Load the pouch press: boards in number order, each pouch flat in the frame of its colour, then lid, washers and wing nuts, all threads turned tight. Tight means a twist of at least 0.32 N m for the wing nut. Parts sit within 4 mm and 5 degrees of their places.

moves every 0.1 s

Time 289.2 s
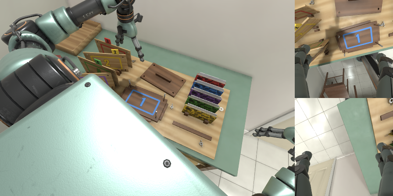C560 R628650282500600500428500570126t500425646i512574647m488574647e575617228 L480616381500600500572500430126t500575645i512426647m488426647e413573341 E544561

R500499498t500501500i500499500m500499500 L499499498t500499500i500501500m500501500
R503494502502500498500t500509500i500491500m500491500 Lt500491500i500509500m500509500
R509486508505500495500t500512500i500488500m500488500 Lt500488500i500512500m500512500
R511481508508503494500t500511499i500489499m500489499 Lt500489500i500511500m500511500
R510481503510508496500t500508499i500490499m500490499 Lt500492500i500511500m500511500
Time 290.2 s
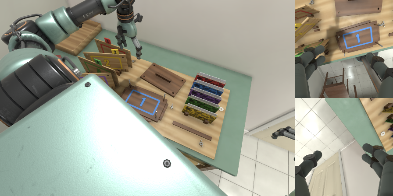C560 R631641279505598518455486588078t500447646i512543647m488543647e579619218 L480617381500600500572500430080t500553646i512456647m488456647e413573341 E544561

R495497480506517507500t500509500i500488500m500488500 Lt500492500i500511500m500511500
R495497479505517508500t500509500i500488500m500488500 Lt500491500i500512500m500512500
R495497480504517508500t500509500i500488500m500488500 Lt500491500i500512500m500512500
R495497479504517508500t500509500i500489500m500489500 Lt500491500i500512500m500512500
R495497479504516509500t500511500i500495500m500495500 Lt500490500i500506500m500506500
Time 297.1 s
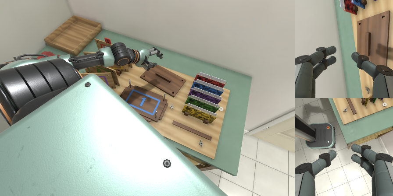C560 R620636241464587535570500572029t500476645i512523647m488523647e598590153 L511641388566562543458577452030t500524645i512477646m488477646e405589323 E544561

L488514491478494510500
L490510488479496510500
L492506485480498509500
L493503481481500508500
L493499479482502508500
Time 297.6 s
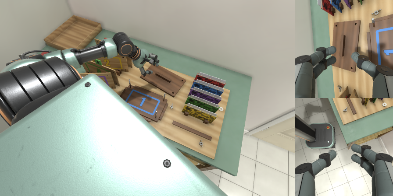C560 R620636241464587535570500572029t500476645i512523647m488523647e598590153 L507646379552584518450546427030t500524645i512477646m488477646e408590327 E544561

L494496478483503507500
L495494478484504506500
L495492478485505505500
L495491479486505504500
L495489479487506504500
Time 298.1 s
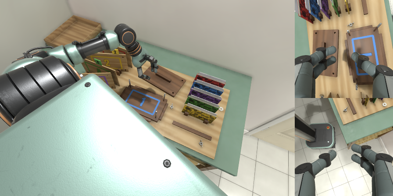C560 R620636241464587535570500572029t500476645i512523647m488523647e598590153 L504643368543590490441520422030t500524645i512477646m488477646e411590330 E544561

L495489481488506503500
L495489483490505502500
L495489484491505502500
L496490486492505502500
L496491489493505501500
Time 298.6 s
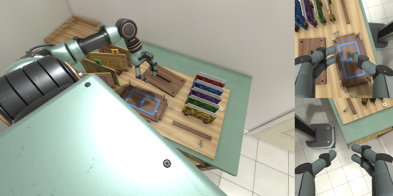C560 R620636241464587535570500572029t500476645i512523647m488523647e598590153 L502638359538588471433504426030t500524645i512477646m488477646e413590332 E544561

L497492491495504501500
L497494493496502501500
L498496495497501500500
L498497498499501500500
hold
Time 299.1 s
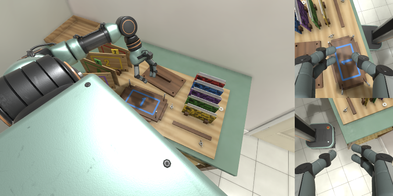C560 R620636241464587535570500572029t500476645i512523647m488523647e598590153 L501636357536587465430500428030t500524645i512477646m488477646e414590333 E544561

hold
hold
E493499
E471496
E439491
E405487
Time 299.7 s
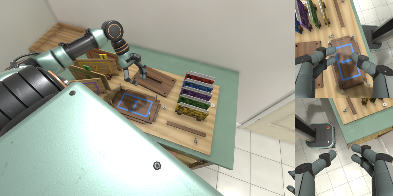C559 R618636257460587530559500581029t500476645i512523647m488523647e609590168 L484636356540587471441500419030t500524645i512477646m488477646e402590319 E536559

E381483
E374482
E386484
E413488
hold
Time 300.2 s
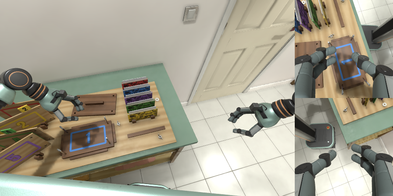C554 R587637317450587503505500600029t500476645i512523647m488523647e628591237 L421637326550587497495500400030t500524645i512477646m488477646e372591251 E503555

hold
hold
hold
hold
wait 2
B500500502
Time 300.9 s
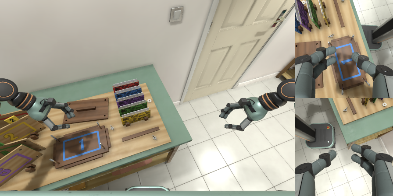C554 R583637322450587500500500600029t500476645i512523647m488523647e628591244 L417637322550587500500500400030t500524645i512477646m488477646e371591244 E500554

B501501510
B502503522
B503505536
B504506549
B505507559
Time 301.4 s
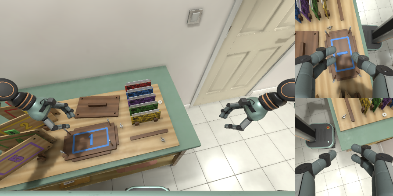C554 R582637322450587500500500600029t500476645i512523647m488523647e628591241 L417637322550587500500500400030t500524645i512477646m488477646e372592247 E500554

B506508567
B507509574
B507509576
B506510579
B506510577
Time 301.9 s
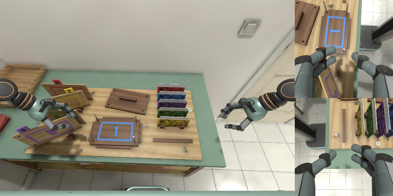C554 R582637321450587500500500600029t500476645i512523647m488523647e629591239 L417637322550587500500500400030t500524645i512477646m488477646e372591247 E500554

B506509573
B506508566
B504506555
L502499498 B504505545
B503504533
